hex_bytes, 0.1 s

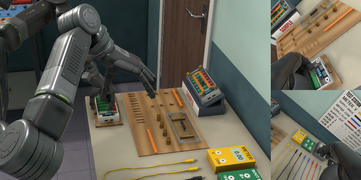R -20 498 811, 0 100 0, 98 0 19, 96, tips 15 -12 123, 21 106 124, 4 106 125, -13 107 122, -28 104 102. L -126 793 1180, -20 98 -3, -96 -20 -18, 25, tips 15 -19 125, 15 -75 125, 6 -43 74, -10 -41 66, -22 -39 60. Base. Camera 856, 0 52 85, 100 0 0

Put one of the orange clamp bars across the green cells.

8008008008008008000008008008008008008008008008008008008008008008007E57B47F180D801800C1D8017E8800800811800800800800800800800800800800800800800
